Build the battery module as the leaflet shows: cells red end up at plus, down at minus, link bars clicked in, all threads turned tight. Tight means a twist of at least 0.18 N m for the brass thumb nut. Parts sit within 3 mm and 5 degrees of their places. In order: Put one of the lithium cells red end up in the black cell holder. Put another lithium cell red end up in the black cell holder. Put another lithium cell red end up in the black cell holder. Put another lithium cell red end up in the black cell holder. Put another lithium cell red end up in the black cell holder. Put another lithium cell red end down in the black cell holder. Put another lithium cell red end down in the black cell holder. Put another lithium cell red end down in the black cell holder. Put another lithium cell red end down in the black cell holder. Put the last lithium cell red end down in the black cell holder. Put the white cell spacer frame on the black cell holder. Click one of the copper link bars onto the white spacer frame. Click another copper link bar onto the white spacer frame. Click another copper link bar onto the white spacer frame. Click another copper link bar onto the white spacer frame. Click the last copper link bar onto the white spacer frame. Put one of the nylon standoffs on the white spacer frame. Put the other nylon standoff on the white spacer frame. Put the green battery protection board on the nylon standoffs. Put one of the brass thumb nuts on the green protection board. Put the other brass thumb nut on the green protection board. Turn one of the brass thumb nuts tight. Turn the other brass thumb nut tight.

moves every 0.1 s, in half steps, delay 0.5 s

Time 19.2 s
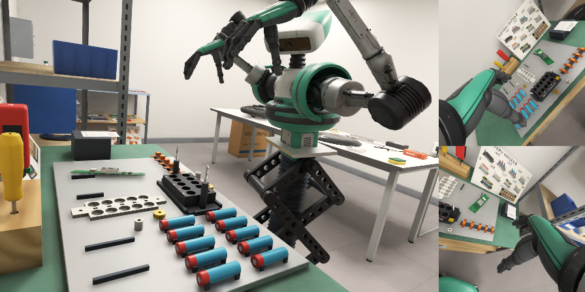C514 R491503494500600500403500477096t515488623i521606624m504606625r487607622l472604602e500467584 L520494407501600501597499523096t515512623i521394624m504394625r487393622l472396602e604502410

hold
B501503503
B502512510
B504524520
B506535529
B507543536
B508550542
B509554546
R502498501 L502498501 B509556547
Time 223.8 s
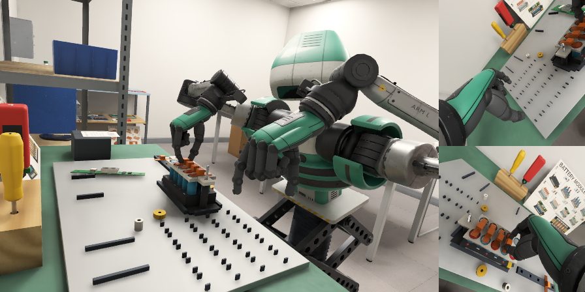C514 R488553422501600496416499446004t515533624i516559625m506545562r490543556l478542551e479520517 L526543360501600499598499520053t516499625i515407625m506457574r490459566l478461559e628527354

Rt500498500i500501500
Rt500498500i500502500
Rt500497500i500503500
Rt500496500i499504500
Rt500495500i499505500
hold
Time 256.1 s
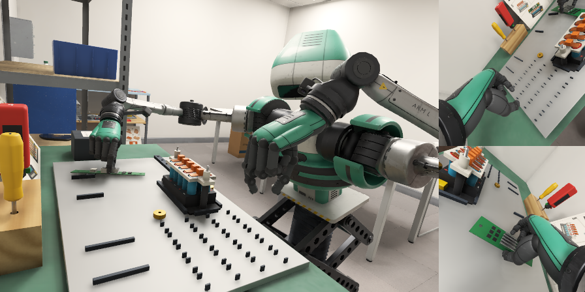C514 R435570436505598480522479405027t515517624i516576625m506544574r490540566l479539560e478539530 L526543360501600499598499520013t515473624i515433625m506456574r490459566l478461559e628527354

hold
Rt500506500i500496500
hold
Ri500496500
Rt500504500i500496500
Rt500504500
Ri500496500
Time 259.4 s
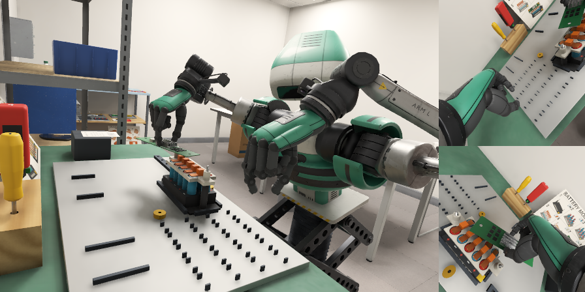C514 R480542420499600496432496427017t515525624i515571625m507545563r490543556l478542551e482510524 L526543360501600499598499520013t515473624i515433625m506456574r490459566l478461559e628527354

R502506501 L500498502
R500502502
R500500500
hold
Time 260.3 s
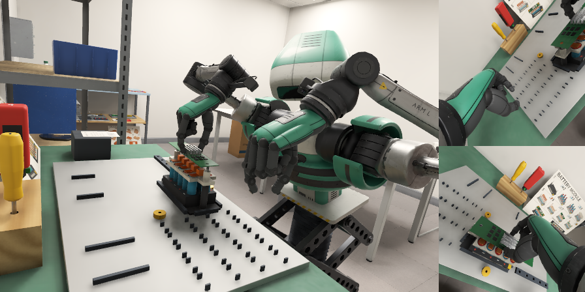C514 R492544416500600501416501446017t515525624i515571625m507545563r490543556l478542551e485504511 L526543360501600499598499520013t515473624i515433625m506456574r490459566l478461559e628527354

R500502502498498499500
R500504502
R500506500
R500508500
R502508500
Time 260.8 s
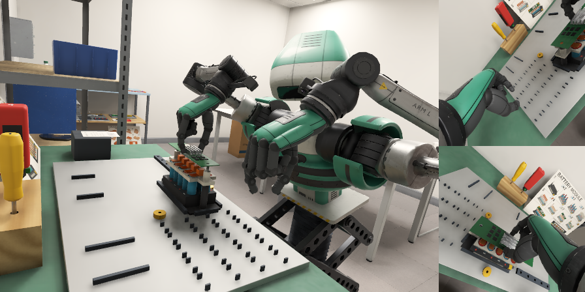C514 R492544417502600498416500445017t515525624i515571625m507545563r490543556l478542551e484505512 L526543360501600499598499520013t515473624i515433625m506456574r490459566l478461559e628527354

R500506502
R500506502
R500508500
R500508500
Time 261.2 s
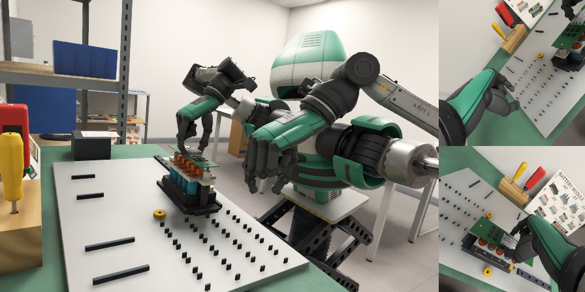C514 R492546417502600498417500445017t515525624i515571625m507545563r490543556l478542551e484506513 L526543360501600499598499520013t515473624i515433625m506456574r490459566l478461559e628527354

hold
R500502500
R502500500
hold
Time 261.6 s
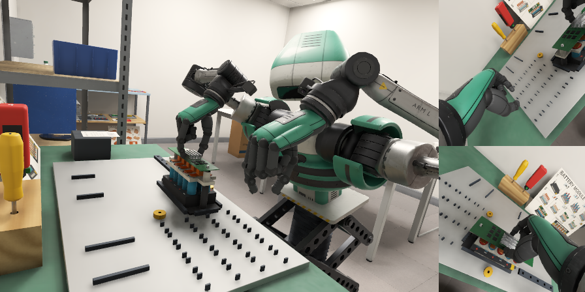C514 R492548417502600498416500445017t515525624i515571625m507545563r490543556l478542551e483506513 L526543360501600499598499520013t515473624i515433625m506456574r490459566l478461559e628527354

hold
hold
Rt501514497
Rt501509498i501490498m500499502r500499502l500499501
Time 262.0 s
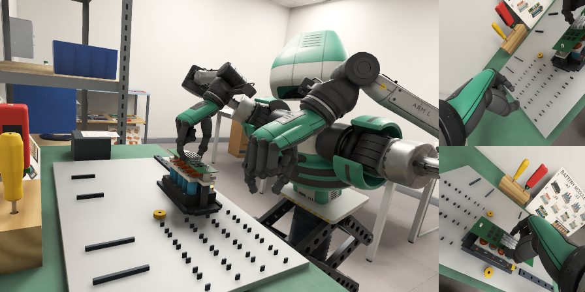C514 R492548417502600498416500445017t515525624i515571625m507545563r490543556l478542551e483507513 L526543360501600499598499520013t515473624i515433625m506456574r490459566l478461559e628527354

Rt500501499i500498499m500499506r500499504l501499503
Rt500495500i500503500m500499510r500497507l501498507
Rt500494500i500504500m500500509r500498508l500498504
Rt500493500i500505500l500499502
Rt500497500r500500502l500500502
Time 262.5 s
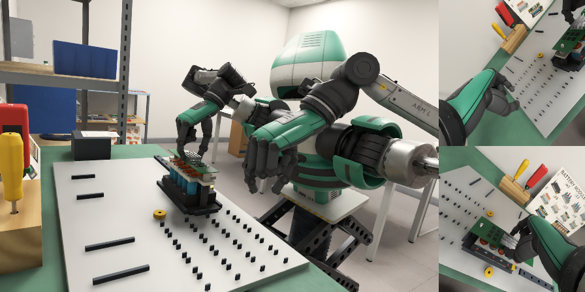C514 R492548417502600498417500445017t515525624i515571625m507545563r490543556l478542551e483507512 L526543360501600499598499520013t515473624i515433625m506456574r490459566l478461559e628527354

Ri500501500r500500501
Ri500499500
R500492502r500500501l500500501
R500482502
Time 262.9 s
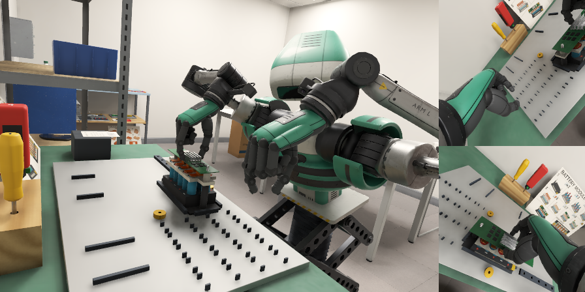C514 R492548417502600498417500445024t515520624i515574625m507544574r490540565l478539556e483507512 L526543360501600499598499520013t515473624i515433625m506456574r490459566l478461559e628527354

R500468500
R500458502l501500501e509480502
R508452508e510476508
R516452515
R511470512
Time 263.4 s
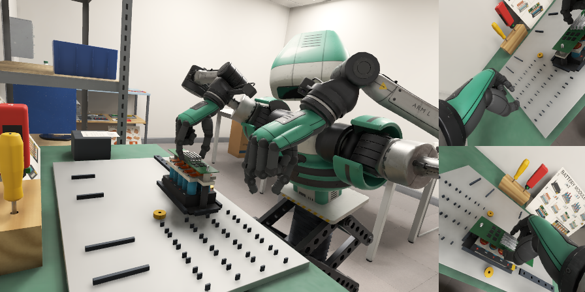C514 R492547417502600498417500445025t515519624i515575625m507544574r490540566l478540559e483506513 L526543360501600499598499520013t515473624i515433625m506456574r490459566l478461559e628527354

hold
hold
hold
hold
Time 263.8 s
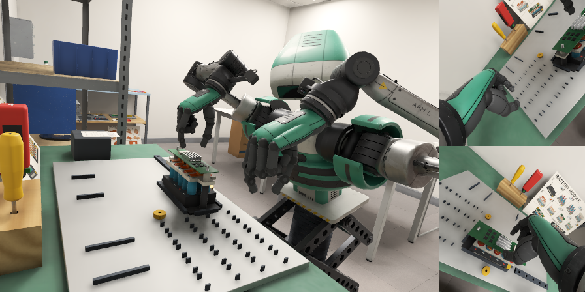C514 R493538418502600498417500445025t515519624i515574625m507544574r490540566l479540559e485502514 L526543360501600499598499520013t515473624i515433625m506456574r490459566l478461559e628527354

Rt500497501i500505501m499500504
Rt500488502i502515502m498505523
Rt500477501i505522501m498523542
Rt500474498i506524498m501554545
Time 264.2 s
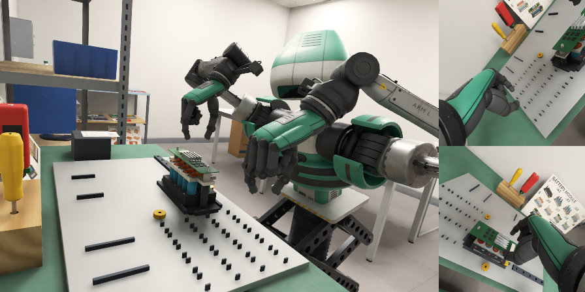C514 R494536419502600498417500445025t515519624i515574625m507544574r490540566l479540560e486502514 L526543360501600499598499520013t515473624i515433625m506456574r490459566l478461559e628527354

Rt500480497i504515497m504553529
Ri504509498m501541509
Rt500496499m500518500
Ri501501500
R502500501500504500500t500503501i500494501m499497500
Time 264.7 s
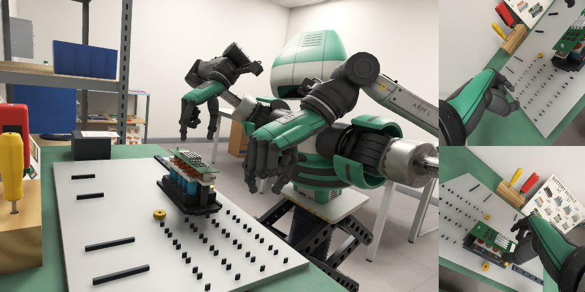C514 R494536419502600498417500445056t515502626i520594627m506554607r490540566l479540560e486502514 L526543360501600499598499520013t515473624i515433625m506456574r490459566l478461559e628527354

R506504507500522500500t500508501i500488501m500490499
R511510512500542500500t500511501i500488501m500489500
R514514513500550500500t500512501i500488500m500488500
R514514513500552500500t500512500i500488500m500488500e518478467
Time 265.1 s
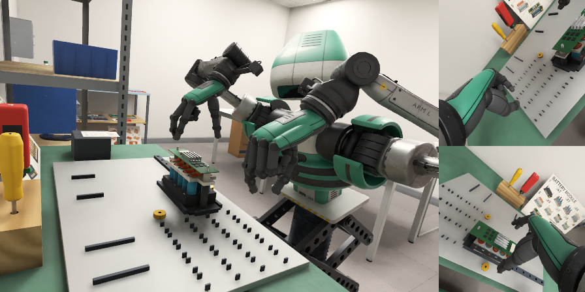C514 R494536419502600498417500445096t515488623i524606624m507605626r490540566l479540560e486502514 L526543360501600499598499520013t515473624i515433625m506456574r490459566l478461559e628527354

R514514513502552500500t500512500i500489500m500488500e525472467
R514512513502552500500t500511500i500489500m500488500e532464469
R513514511502552500500t500511500i500489500m500488500e533464469
R513512511500554500500t500510500i500495500m500495500e536464470
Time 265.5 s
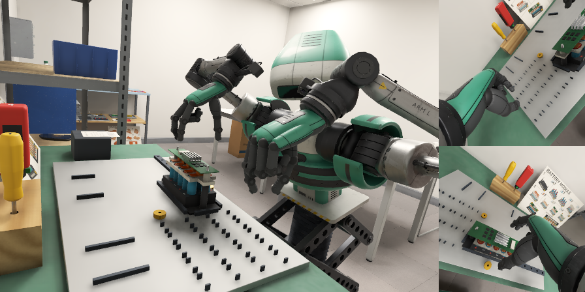C514 R495538420501600497407500464082t515497624i524594626m506595625r490540566l479540560e487499510 L526543360501600499598499520013t515473624i515433625m506456574r490459566l478461559e628527354

R514514513500554500500t500508500i500495500m500495500e531476467
R512514514502552500500t500504499i500495499m500496499e521490468
R512514514502550500500t502522495i499485497m500486496r500500498l500500498e519492470
R514516513502552500500t500501500i500499500m500499500r500501500l500499500e528484472
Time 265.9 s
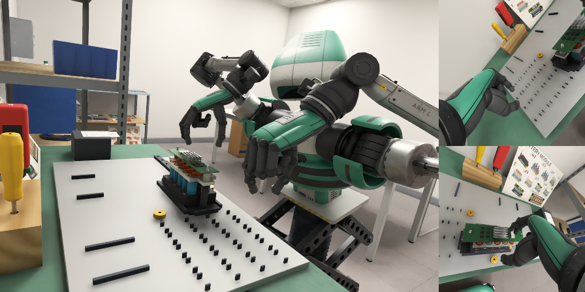C514 R498541423501600497400501503054t515511625i524579626m506580625r490540566l479540560e493492503 L526543360501600499598499520013t515473624i515433625m506456574r490459566l478461559e628527354

R516520513502552500500t501516497i499494499m500493499r500500498l500500499e524488473
R514526513500552500500t499490502i500508501m500506502r500500501l500500501e514500474
R513540511500550500500l500500501e516498475
R511552512501546498500i501506501e515500476
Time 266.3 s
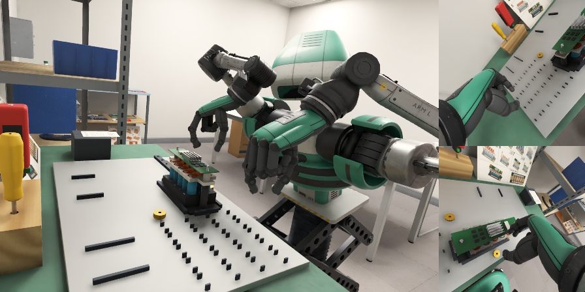C514 R501544426500600498409501542037t515520624i524572625m506573625r490540566l479540559e499489496 L526543360501600499598499520013t515473624i515433625m506456574r490459566l478461559e628527354

R508556506500528498500e503508481
R503558503500512500500
R500550502
R500540500
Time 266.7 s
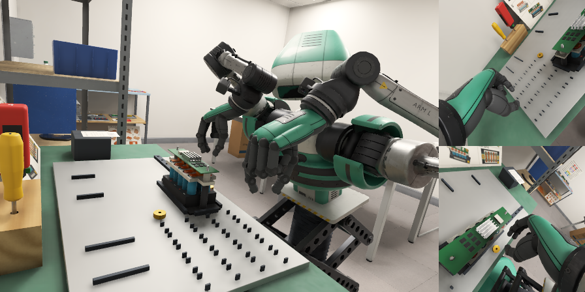C514 R504550429499600499432500574025t516529623i523569625m506569624r490540565l479539559e504487490 L527543360501600499598499520013t515473624i515433625m506456574r490459566l478461559e628527354

R500524500
R500512502
R500504502
hold
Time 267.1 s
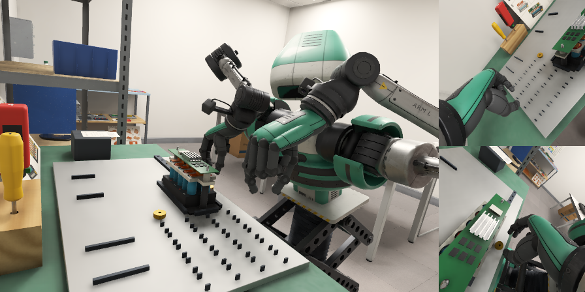C514 R505562430499600499447500585037t515521624i524573625m506573625r490540566l479539560e503490486 L527543360501600499598499520013t515473624i515433625m506456574r490459566l478461559e628527354

R500500500
hold
R500500500
R499508496
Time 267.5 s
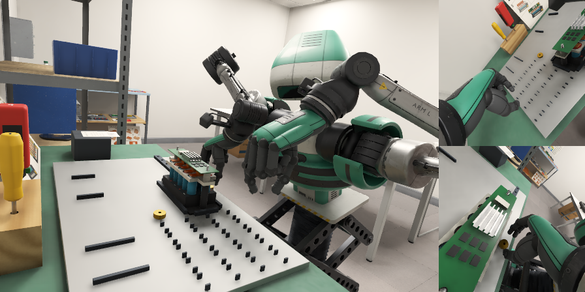C514 R505567430499600499447500585037t515521624i524573625m506573625r490540566l479539560e502491486 L526543360501600499598499520013t515473624i515433625m506456574r490459566l478461559e628527354

R498518492502498500500
R499522494
R501520498
R502516500
R500510500
hold
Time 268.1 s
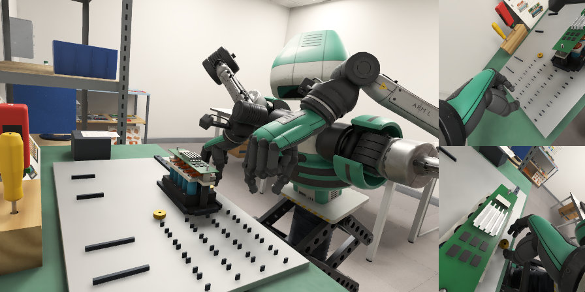C514 R505568430499600500447500585037t515521624i524573625m506573625r490540566l479539560e502492484 L527543360501600499598499520013t515473624i515433625m506456574r490459566l478461559e628527354

hold
Rt500503500i500497500m500498500
Rt500506500i500495500m500496500
Rm500496500
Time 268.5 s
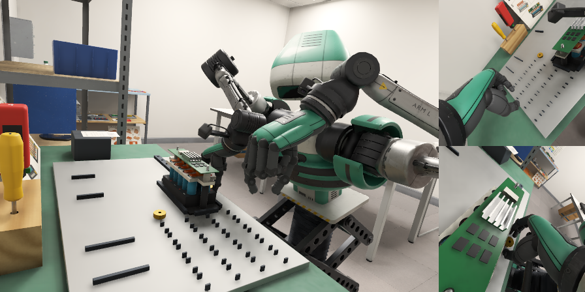C514 R505573429500600500446500584037t515521624i524573625m506573625r490540566l479539560e502494483 L526543360501600499598499520013t515473624i515433625m506456574r490459566l478461559e628527354

Ri500495500m500496500
Rt500505500i500495500m500496500
Rt500505500i500495500m500496500
Rt500505500i500495500m500496500
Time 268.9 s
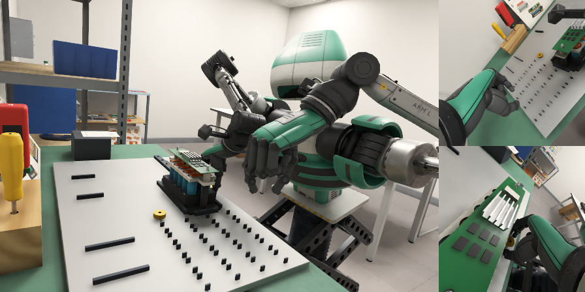C514 R505573429500600500446500584034t515522624i524570625m506571625r490540566l479539560e502494483 L527543360501600499598499520013t515473624i515433625m506456574r490459566l478461559e628527354

Rt500506500i500495500m500496500
Rt500506500i500495500m500496500
Rt500501499i500500499m500495500
Rt501506498i499497499m500499499
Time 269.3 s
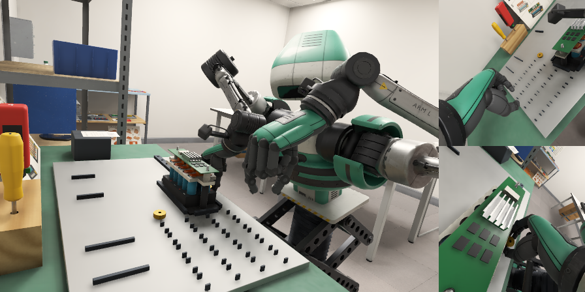C514 R505572429500600500446500584024t515526625i524564625m506566625r490540566l479539560e502494483 L527543360501600499598499520013t515473624i515433625m506456574r490459566l478461559e628527354

Rt501512496i499495498m500497498r500500498l500500498
Rt502518495i498493498m500496497r500500497l501500497
Ri499493498m500494498
Ri498492498r500500497l501501497
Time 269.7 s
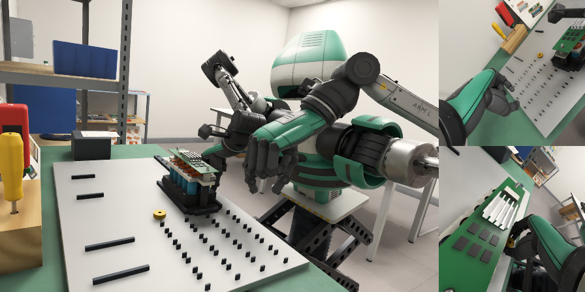C514 R505572429500600500446500584019t515527625i524561626m506562626r490540566l479539560e502494483 L527543360501600499598499520013t515473624i515433625m506456574r490459566l478461559e628527354

R500498502t501515496r500500497
R500494502500502500500l500500498
R500472502r500500497l500500498
R500448500
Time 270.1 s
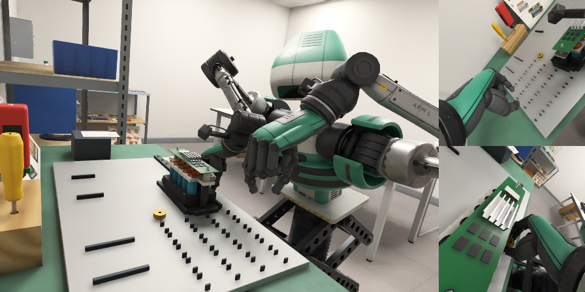C514 R505573429500600500446500584017t515529624i524561625m506562625r490540564l479539557e502494483 L527543360501600499598499520013t515473624i515433625m506456574r490459566l478461559e628527354

R502422500m499493497r500500497l500501498e516468521
R500410502500494500500e518464524
R497420503500474500500
R491440504500452500500r499501499l500501498
